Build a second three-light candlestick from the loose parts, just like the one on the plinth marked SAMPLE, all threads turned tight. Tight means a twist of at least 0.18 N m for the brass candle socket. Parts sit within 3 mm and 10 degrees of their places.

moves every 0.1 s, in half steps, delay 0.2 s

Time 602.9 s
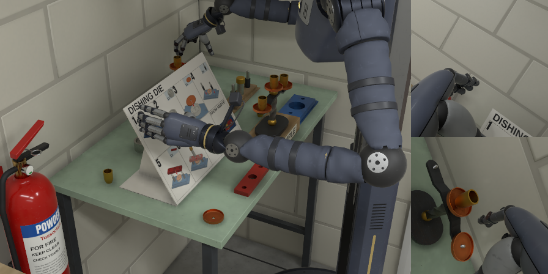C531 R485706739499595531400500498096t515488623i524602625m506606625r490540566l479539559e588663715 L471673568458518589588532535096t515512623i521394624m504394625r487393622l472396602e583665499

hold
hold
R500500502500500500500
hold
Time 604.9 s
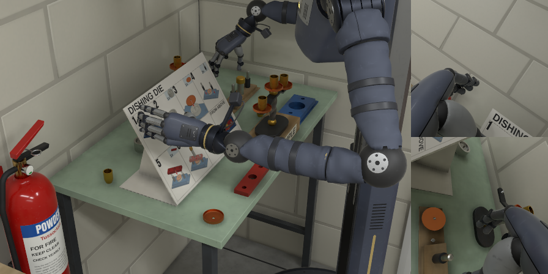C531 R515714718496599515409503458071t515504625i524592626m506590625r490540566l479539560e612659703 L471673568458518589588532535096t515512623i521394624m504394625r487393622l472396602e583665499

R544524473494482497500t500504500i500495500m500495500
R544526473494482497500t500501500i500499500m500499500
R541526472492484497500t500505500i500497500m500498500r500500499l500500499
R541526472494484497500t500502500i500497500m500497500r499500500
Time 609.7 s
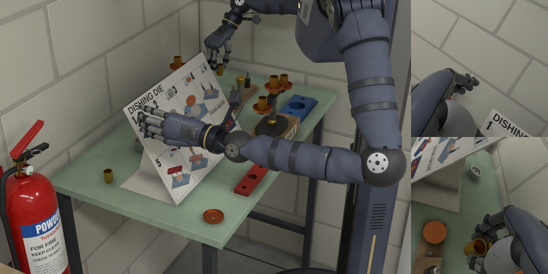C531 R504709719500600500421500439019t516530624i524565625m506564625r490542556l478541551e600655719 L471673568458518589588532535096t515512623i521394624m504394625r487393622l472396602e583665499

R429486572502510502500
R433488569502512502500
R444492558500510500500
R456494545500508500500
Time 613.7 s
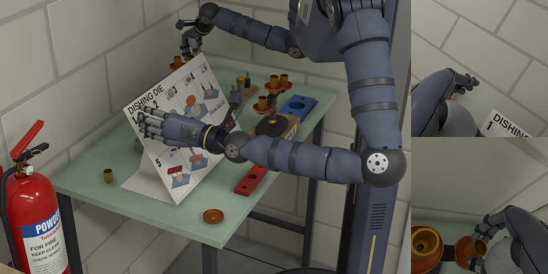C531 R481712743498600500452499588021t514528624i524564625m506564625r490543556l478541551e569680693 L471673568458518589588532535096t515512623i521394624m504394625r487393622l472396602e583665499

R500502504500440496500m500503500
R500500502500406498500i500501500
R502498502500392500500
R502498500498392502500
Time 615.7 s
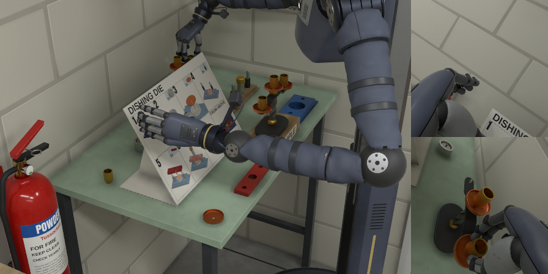C531 R481713743501600500414501448020t515529624i524564625m506564626r490540564l479540557e569653730 L471673568458518589588532535096t515512623i521394624m504394625r487393622l472396602e583665499

R500498500500604500500t502509498l500500498
R500498500502606500500r500500497l500500498e499568414
R500498500502608500500l500501498
R500498500502612500500
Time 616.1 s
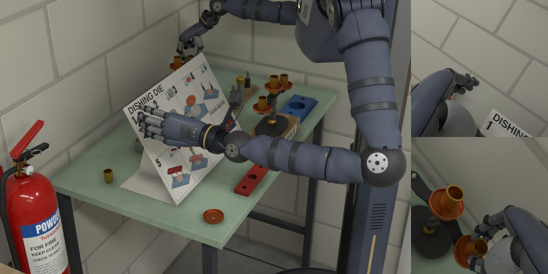C531 R481713743501600499403501523019t515529624i524564625m506563625r490540561l479540555e580664717 L471673568458518589588532535096t515512623i521394624m504394625r487393622l472396602e583665499

R498498500502606500500t501506498i499496499m500496499r500500499l500500499
R498498500502576500500t500502500i500499500m500499500r500500501l500499500
R498498500502540500500t500499500i500501500m500501500l500499501
R500498502502506500500t500498500i500503500m500503500
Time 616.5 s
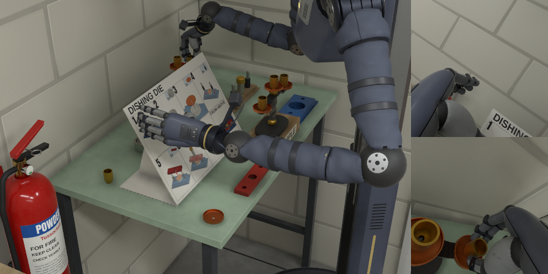C531 R481713743500600499446500584020t515528624i524564625m506563625r490540559l479540553e571678696 L471673568458518589588532535096t515512623i521394624m504394625r487393622l472396602e583665499

R500500500500474498500t501498500i500504500m500504500
R500500500500434498500t500498500i500504500m500504500
R500500500500404500500
R502498502500392500500t500499500m500503500r500500502l500500502
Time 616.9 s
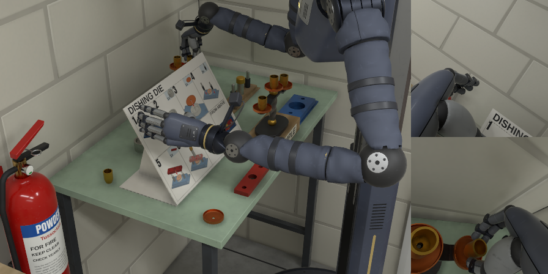C531 R481713743500600500442500582026t515526624i524567625m506566625r490540560l478539554e568679694 L471673568458518589588532535096t515512623i521394624m504394625r487393622l472396602e583665499

R502498502498392500500i500501500r500501504l500500503
R500500500498396502500l500500503e514422597
R498500500498400502500t500499500r500501503l500501503
R498498500498400500500r500500502l501500502e461450556
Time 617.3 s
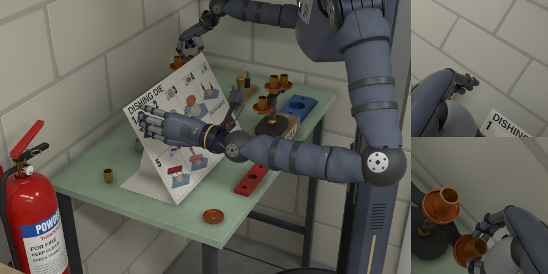C531 R481713743501600501401501517029t515525624i524569625m506570625r490540563l478539556e580666714 L471672568458518589588532535096t515512623i521394624m504394625r487393622l472396602e583665499

R498496500498398500500m501500500
R500498500498396502500r500499501l500500501
R500498502498392502500l500500501
R498498500498406500500t500505500i499496500m500495500
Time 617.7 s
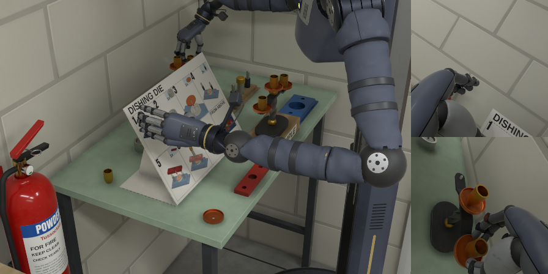C531 R481713743501600501416501446030t515524624i524569625m506570625r490540565l479539559e573655728 L471673568458518589588532535096t515512623i521394624m504394625r487393622l472396602e583665499

R498496500498438500500
Ri500496500m500495500
R502498500500506500500t500504500i500496500m500495500
R502500500500542500500t500499500i500495500m500495500
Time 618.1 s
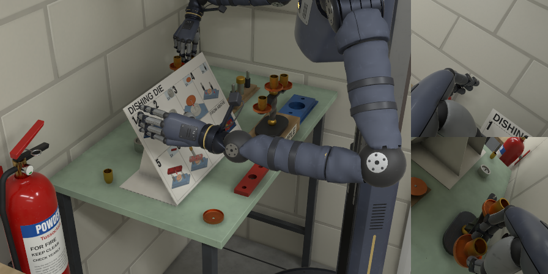C531 R481713743500600500459500409023t515528624i523566625m506566625r490540566l479539559e556650731 L471673568458519589588532535096t515512623i521394624m504394625r487393622l472396602e583665499

R502502500500580498500t500502499i500499499m500499499
R502500500500602500500t501507498i499498499m500498498r500501499l500500499
R502498502500608502500t502512497i499497499m499496498r500500497l500500497e593534468
R500498500500608502500i499496499m499494498l501500497e573552446
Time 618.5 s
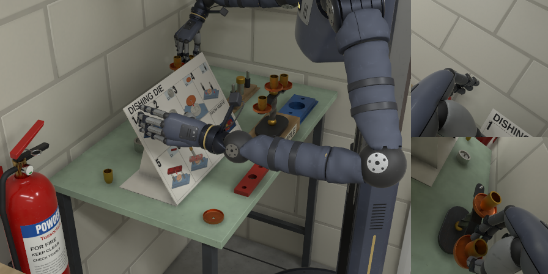C531 R481713743501600500427501432022t514527624i524565625m507564626r490540566l479539559e564651730 L471673568458518589588532535096t515512623i521394624m504394625r487393622l472396602e583665499

R500498500500604500500i499495499r500500497e550556439
R498498500500600500500r500500497l501501498
R498498500502602502500l500500498e502568419
R498498500502608502500r500500497l500500498
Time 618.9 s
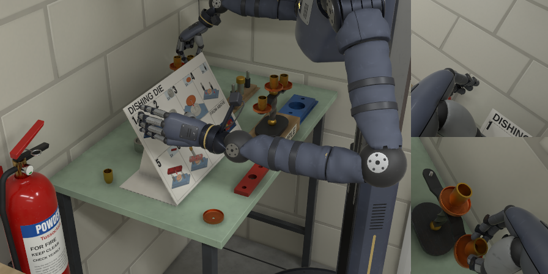C531 R481713743501600499400501503020t515530624i524565625m506564625r490540562l479539556e579661721 L471673568458518589588532535096t515512623i521394624m504394625r487393622l472396602e583665499

R498498502502612500500t500510498r500500497l500500498
R498498502502608500500t500507498i499496499m500496498r500500498
R498498500502578500500t500503500i500499500m500499500r500500501l500500501
R498498500502546498500t500500499i500501500m500501500
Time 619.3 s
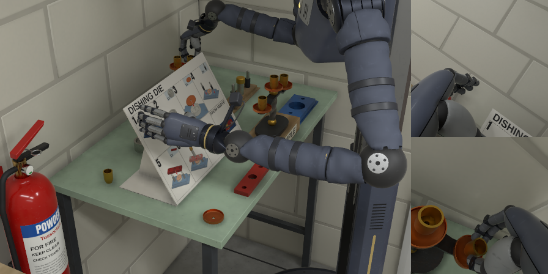C531 R481713743500600499432500573020t516529624i524565625m506563625r491540559l479540554e575675702 L471673568458518589588532535096t515512623i521394624m504394625r487393622l472396602e583665499

R500498502500520498500t501499500i500503500m500503500
R500498502500506500500t501498500i500504500m500504500
Rt501498500m500504500
Ri500502500
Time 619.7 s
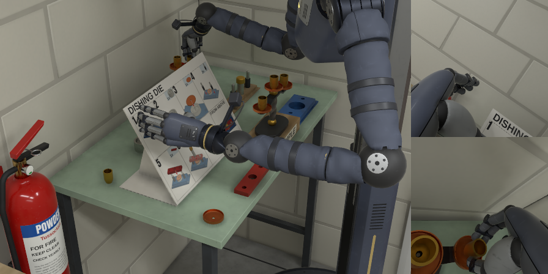C531 R481713743500600500457500590024t515527624i524567625m506565625r491540560l479540555e566680692 L471673568458518589588532535096t515512623i521394624m504394625r487393622l472396602e583665499

hold
hold
R500500498500488500500
R500500496500472500500
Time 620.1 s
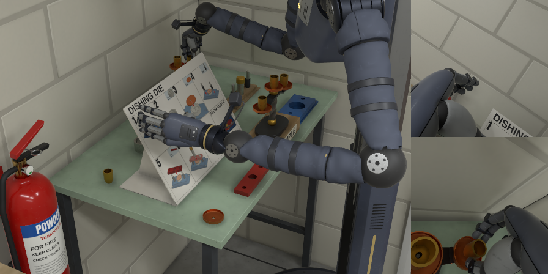C531 R481712743500600500457500590029t516525624i524569625m506569625r491540560l479540555e566680692 L471673568458518589588532535096t515512623i521394624m504394625r487393622l472396602e583665499

R500500498500438500500m500501500r500500502l500500502
R500500500500406500500t500499500r500501503l501499502
R502498502500392500500r499501503l500499504
R502498502498392500500r499500503l500500502
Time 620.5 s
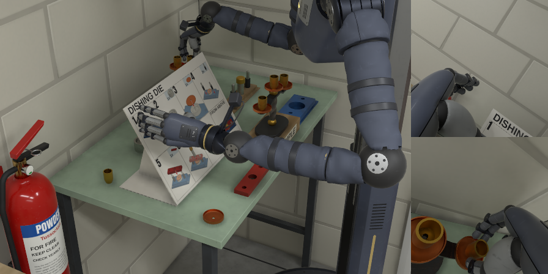C531 R480713742500600500430500571029t516525624i524569625m506569625r491540562l479540556e571678697 L471673568458518589588532535096t515512623i521394624m504394625r487393622l472396602e583665499

R500500500498396500500l500500502
R498500500498400502500r500500502e490430577
R498498500498400502500
R500496500498400500500
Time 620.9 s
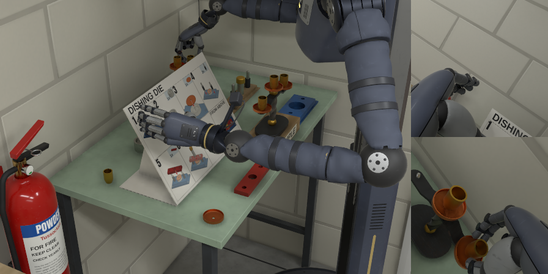C531 R481713742501600501400501500030t516524624i524569625m506570625r490540565l479539559e580662719 L471672568458518589588532535096t515512623i521394624m504394625r487393622l472396602e583665499

R500498502498396500500e421472530
R498500502498390500500
R498498500498404502500t499504500i500495500m500495500
R500496502498436500500
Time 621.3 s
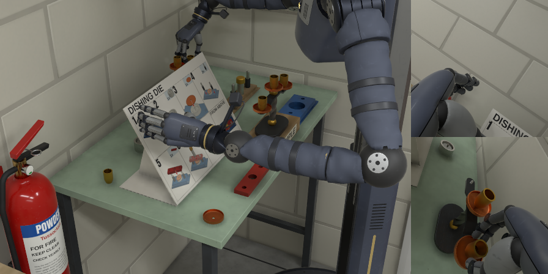C531 R481713742500600501427501431030t516524624i524569625m506570625r490540566l479539559e569653729 L471673568458518589588532535096t515512623i521394624m504394625r487393622l472396602e583665499

Rt500504500i500495500m500495500
R502496498500504500500t500499500i500495500m500495500
R502498498500536500500t500501500i500499500m500499500
R502500498500576500500t501507499i500498499m500499499r500500499l500500499
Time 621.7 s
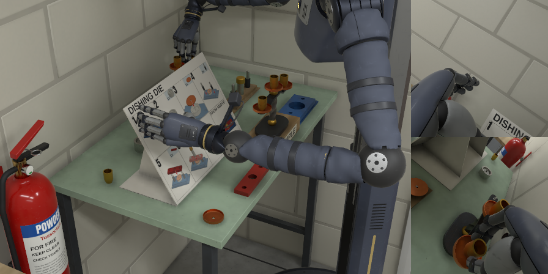C531 R481713743500600500458500409023t515527624i524565626m506564625r490540566l479539559e555650731 L471673568458518589588532535096t515512623i521394624m504394625r487393622l472396602e583665499

R500502500500602500500t501509498m500499499r500500497l501500497
R500500500500608500500i499497499m500498499e592528475
R500498498500606502500t502509498i499496499m500497499r500500497e574548452
R500498498500604502500t502509498m500496498r500500497l501501497e552556438
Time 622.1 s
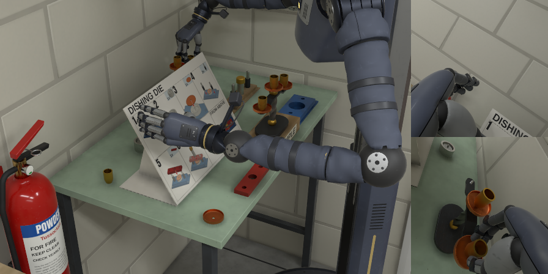C531 R481713743501600500415501447020t514528624i524563625m506564625r490540564l479539557e569653729 L471673568458518589588532535096t515512623i521394624m504394625r487393622l472396602e583665499

R498498498500602502500i499495499m500495498
R498498498502602500500t503510498i499494499m500494498r500500497e504566419
R498498498502606500500r500501497l500500498
R498498498502610500500i499494498l500500498
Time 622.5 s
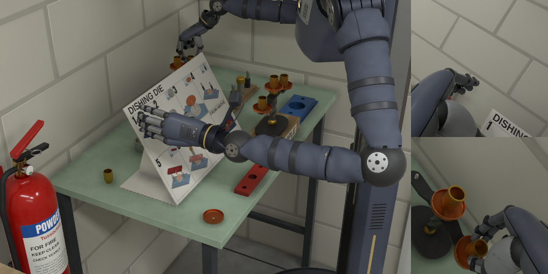C531 R481713742500600500402500520020t514529624i523563625m506564625r490540561l479540554e581663718 L471673568458518589588532535096t515512623i521394624m504394625r487393622l472396602e583665499

R498498498502608500500t502508498i499495498m500495498r500500498
R498498498502582500500t500503499i500498499m500498499r500499500l500500501
R498498498502548500500t500499500i500501500m500501500r500499502
R500498498500512498500t500498500i500502500m500502500
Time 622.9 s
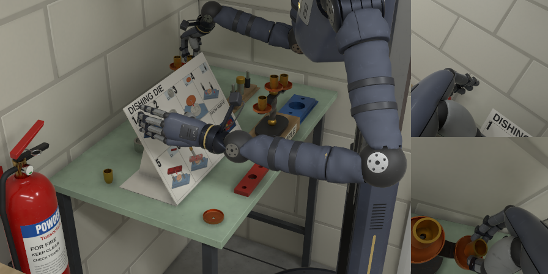C531 R481713742499600500444500583019t514529624i524563625m506564625r490541558l479540552e572678697 L471673568458518589588532535096t515512623i521394624m504394625r487393622l472396602e583665499

R500498500500482498500t501497500i500504500m500503500
R500498500500442500500t500496500i500504500m500504500
R500500500500408500500t500498500
R502500500500394500500t500499500i500503500r500500501l501500501
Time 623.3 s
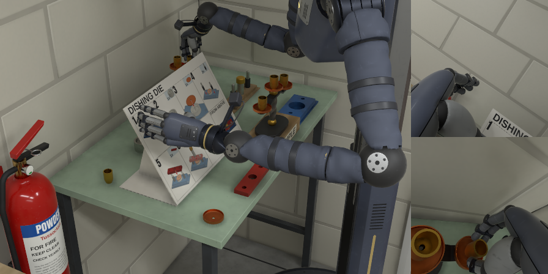C531 R481713742500600500444500583025t514526624i524566625m506567625r490540560l479540554e568679694 L471673568458518589588532535096t515512623i521394624m504394625r487393622l472396602e583665499

R502500502500392500500r500500503l500500502
R500500502498394500500r500501503
R498498502498400502500t501500500r500501503l500500502e492428581
R498498500498402502500r500500503
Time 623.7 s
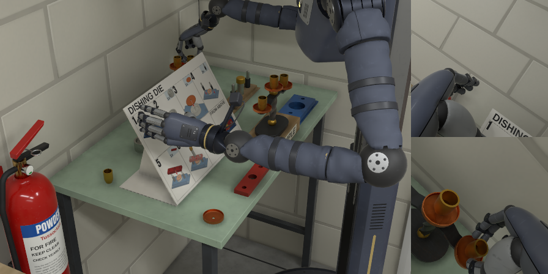C531 R481713742501600501402501521030t514524624i524570625m506569625r491540562l479540555e580667713 L471672568458518589588532535096t515512623i521394624m504394625r487393622l472396602e583665499

R498498498498398500500l500500502e444464542
R498498500498396500500r499500502
R500498500498392500500l500500502
R500498502498400502500t500504500i500495500m500495500r500500501l501499502
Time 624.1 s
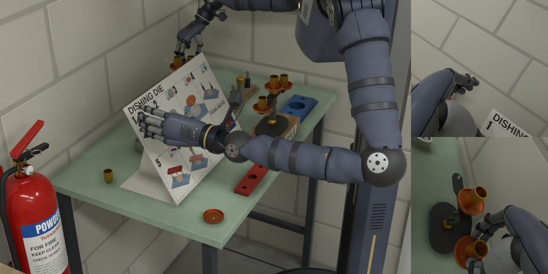C531 R481713742501600501414501449030t515524624i524570625m506569625r491540565l478540557e574655727 L471673568458518589588532535096t515512623i521394624m504394625r487393622l472396602e583665499

R498496502498432502500
R500496500500468500500t500504500i500495500m500495500
R502498498500500498500t500499500i500495500m500495500
R502500500500534498500i500495500
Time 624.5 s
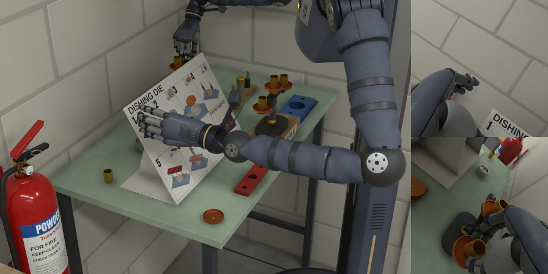C531 R480712742499600500458500409024t515526624i524566625m506565625r490540566l479539559e556650731 L471673568458519589588532535096t515512623i521394624m504394625r487393622l472396602e583665499

R502502500500572500500t500505499i500499499m500499499r500500499
R502502500500600500500t501510498i499498499m500498498r500500497l500500498
R502498500500608500500t501513497i499497498m500496497e596526476
R500498500500608502500i499496499r500500497l501500497e576546452
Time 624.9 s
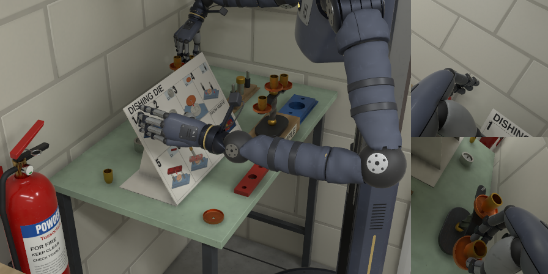C531 R481713742501600500429501429022t515526624i524563625m506563625r490540566l479539559e563651731 L471673568458518589588532535096t515512623i521394624m504394625r487393622l472396602e583665499

R498498498500604502500i499495499m500493498r500500497e554556440
R498498498502600502500t502509498r500500497l501501497
R498498498502602502500r500500497e508566421
R500498500500606500500r500500497l500500498
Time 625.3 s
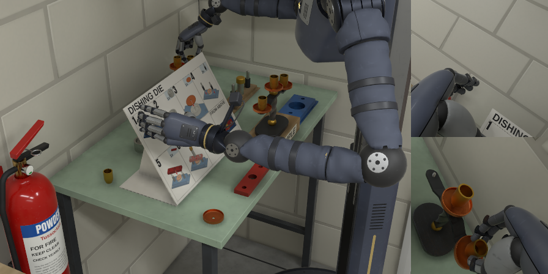C531 R481713742501600500400501500019t514529624i524563625m506564625r490540562l480539556e579660722 L471673568458518589588532535096t515512623i521394624m504394625r487393622l472396602e583665499

R500498500500610500500r500500497l500500498
R500498498502610500500t502508498m500494497
R500498498502586500500t500504499i500498499m500498499r500501500l500501500
R498498498502552498500t499500500i500501500m500501500r500500502l500500501
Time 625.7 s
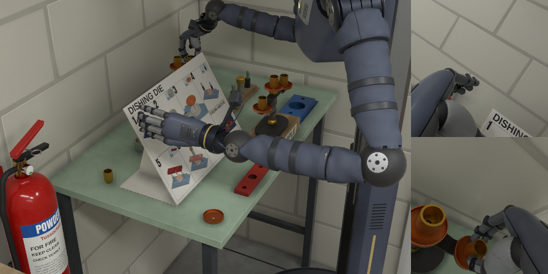C531 R481713743499600499429500570019t515528624i524563625m506563625r491540559l479540553e576674704 L471673568458519589588532535096t515512623i521394624m504394625r487393622l472396602e583665499

R500498498502524498500t500498500i500502500m500502500
Rt500497500i500503500m500503500
Rt500496500i500504500m500504500
Rt500498500m500503500
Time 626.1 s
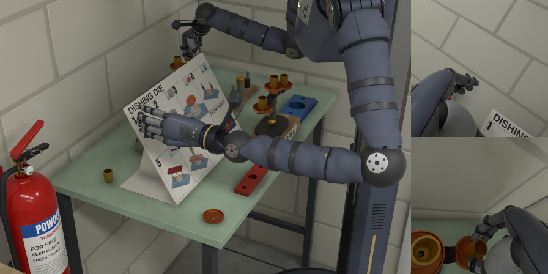C531 R481712742500600500457500590023t514527624i524565625m506566626r491540560l479540554e566680692 L471673568458518589588532535096t515512623i521394624m504394625r487393622l472396602e583665499

Ri500503500m500503500r500500501l500500502
R498500500500492500500t501500500i500502500r500500502
R498498500500478500500
R500498502500444500500r499500502l500500502
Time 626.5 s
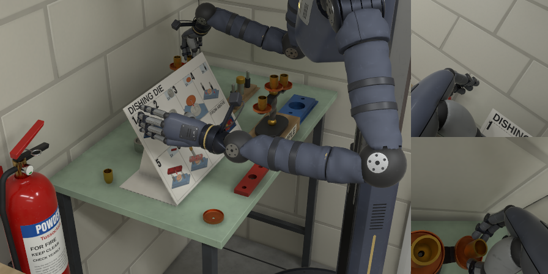C531 R481712742500600500456500590030t514524624i524569625m507570626r491540561l479540555e566680692 L471673568458518589588532535096t515512623i521394624m504394625r487393622l472396602e583665499

R502500502500410500500r499500502
R504500502498394500500l500500502
R502500502498392500500r500500502l500500502
R500498500498396500500r500500502
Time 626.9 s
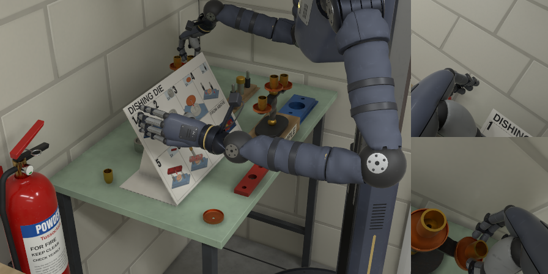C531 R481712742501600501419500559030t515524624i524569625m506570626r490540563l478539557e575675702 L471673568458518589588532535096t515512623i521394624m504394625r487393622l472396602e583665499

R498498500498400502500e494428581
R498500500498400502500l501500501
R500500500498398502500r500500501e446462544
R500498500498396500500
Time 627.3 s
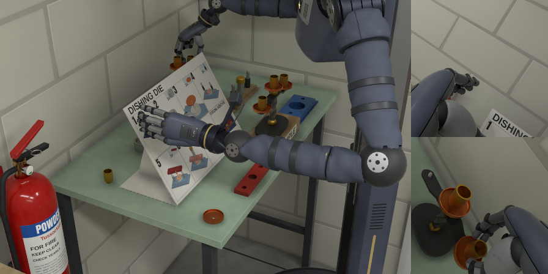C531 R481713742501600500401501486030t515524624i524569625m506570626r490540565l478539559e580659723 L471672568458518589588532535096t515512623i521394624m504394625r487393622l472396602e583665499

R500498500498392500500
R498496502500400500500t500505500i500495500m500494499
R498496500498430500500t500509500
R500498500498464500500t500504500i500495500m500495500
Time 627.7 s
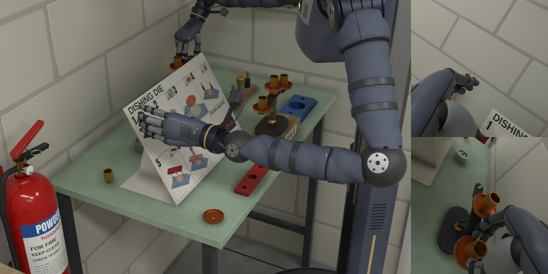C531 R481713742500600501439500421030t515524624i524569625m506570626r490540566l479539560e565652730 L471673568458518589588532535096t515512623i521394624m504394625r487393622l472396602e583665499

R502500498500498500500t500498500i500495500m500496500
R502500498500530500500i500498500m500496500
R502500498500568500500t500506499m500500499
R502500500500598500500t501511498i499498499m500499499r500501498l500500498
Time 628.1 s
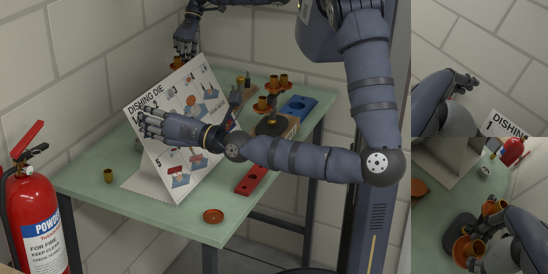C531 R480712742500600500455500411023t515525625i524563626m506563625r490540566l479539560e556649731 L471673568458518589588532535096t515512623i521394624m504394625r487393622l472396602e583665499

R502500500500608500500t501515497i499496498m500497498r500500497e594526476
R500500498500608500500t503512497i499495498r500500497l501500497e576546454
R500498498500604502500i499494498m499494498r500500497e556556442
R500498498500602502500r500500497l501500498
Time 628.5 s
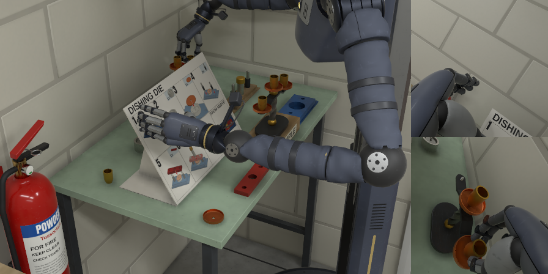C531 R481712743501600500408501461020t513528624i524564625m507564625r490540564l479539558e573653729 L471672568458518589588532535096t515512623i521394624m504394625r487393622l472396602e583665499

R498498496500602500500r500500497l500500498e510566423
R498498496500606500500r500500497l500500498
R498498498502610500500
R498498498502610500500t504510498m500495499r500500498l500500498
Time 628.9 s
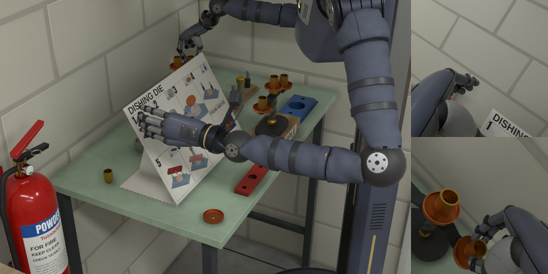C531 R481713743501600499406501535020t513528624i524563625m506563625r490540561l479540555e581666715 L471673568458519589588532535096t515512623i521394624m504394625r487393622l472396602e583665499

R498498496502588500500t501504499i500498499m500498499r500500499l500500499
R498498496502556500500t499500500i500501500m500501500r500500501l500500501
R498498496502518500500t500498500i500502500m500502500
R498498498500488500500t501497500i500503500m500503500
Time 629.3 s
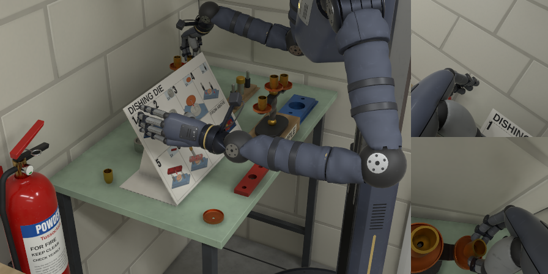C531 R481712743500600500450500587020t513528624i524564625m506563625r490540559l479540553e570679696 L471673568458518589588532535096t515512623i521394624m504394625r487393622l472396602e583665499

R500500500500450498500t501497500i500503500m500503500
R500500500500414498500
R500500500500396500500i500502500m500502500r500500501l500500501
R502500502498392502500t501499500m500502500r500500502l500500502
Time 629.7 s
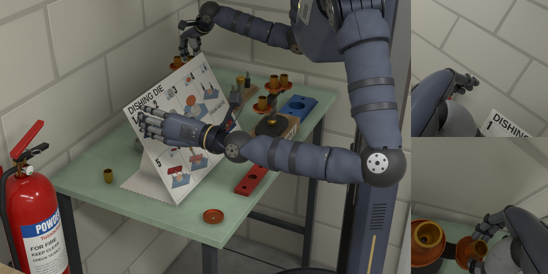C531 R481712742501600500434500575027t513525624i524567625m506567625r490540560l479540555e571678697 L471673568458518589588532535096t515512623i521394624m504394625r487393622l472396602e583665499

R502500502498394502500i500502500l500499504
R500498502500398500500m501501500r500500502e496426583
R498498500500400500500t501500500r500500502l500500502
R496498500498400500500r500500502l501500501
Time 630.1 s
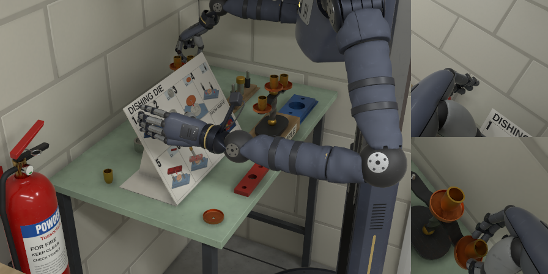C531 R481713742501600501400501506030t514524624i524569625m506569625r490540562l478539558e581663719 L471672568458518589588532535096t515512623i521394624m504394625r487393622l472396602e583665499

R498498500498398500500r500500502
R500498500498392500500
R500498502498396500500t500504500i500496500m500495500r500501502
R498496502498426500500t500509500i500490500
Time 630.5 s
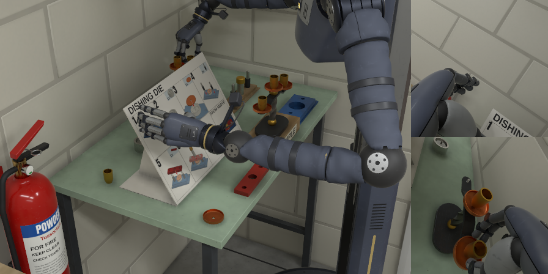C531 R481713742501600501423501436031t515524624i524570625m507569625r490539565l479539559e571652730 L471673568458518589588532535096t515512623i521394624m504394625r487393622l472396602e583665499

R500498500498462500500t500504500m500495500
R502498498498494500500t500498500i500496500m500495500
R502500498500524500500t500503499i499499500m500499500
R502500500500566500500t501509498i499498499m500499499r500500499l500500499
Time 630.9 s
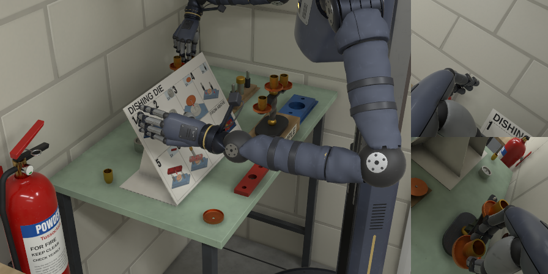C531 R480712742500600500459500409022t515527625i524563626m507564625r491540566l479539559e555649731 L471673568458519589588532535096t515512623i521394624m504394625r487393622l472396602e583665499

R502500500500596500500t502514497i499497499m499498498r500500497l500500497e595524486
R502500498500608500500t503514497i499495498m499497498l501500497
R500498498500608500500m500496498r500500497e580544458
R498498498500604502500r499500497l501501497e559556444
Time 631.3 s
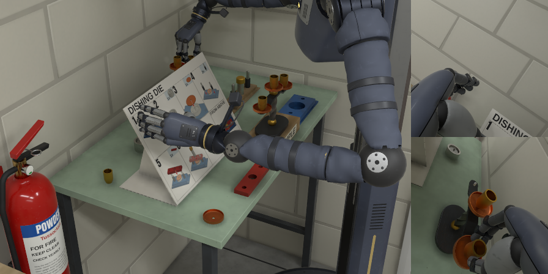C531 R481713743501600500419501442020t514528624i524563625m506563624r491540564l479539557e567651730 L471672568458518589588532535096t515512623i521394624m504394625r487393622l472396602e583665499

R498498498500602502500i499494499m500495499
R498498496500602502500r500500497e514564424
R498498498502606502500r500501497l500500498
R498500498502610500500
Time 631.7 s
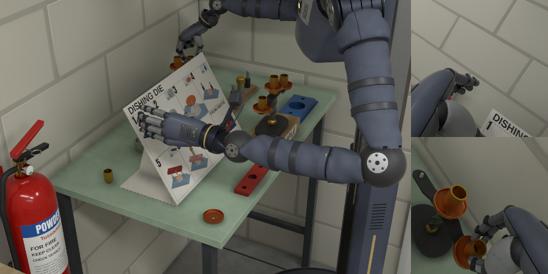C531 R481712743500600500401501514019t513529624i524563625m506563625r490540561l479540554e581661720 L471673568458518589588532535096t515512623i521394624m504394625r487393622l472396602e583665499

R498500498502612500500t504510497
R498498496502592500500t502505499i500497499m500498499
R496498496500558500500t499500500i500501500m500501500r500499501l500500501
R498498498500530500500t499498500i500502500m500501500
